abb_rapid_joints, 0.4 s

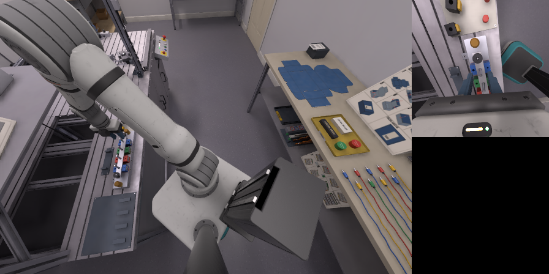R joints -8 30 115 0 35 -118, 533 70 112, 0 0 -100, -80 -60 0, 33. Torso joints 517. Base. Camera -39 96 734, 28 -40 -87, -82 -57 0
MoveAbsJ [-8.4,30.4,114.7,0.1,34.8,-118.3], vmax, fine, tool0;
g_MoveTo 32.9;
Set_torso [516.6];
Set_base [0.0,0.0,0.0];

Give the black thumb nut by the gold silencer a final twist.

MoveAbsJ [-5.3,34.9,111.3,-0.3,33.6,-162.5], vmax, fine, tool0;
Set_base [-0.2,0.0,0.0];
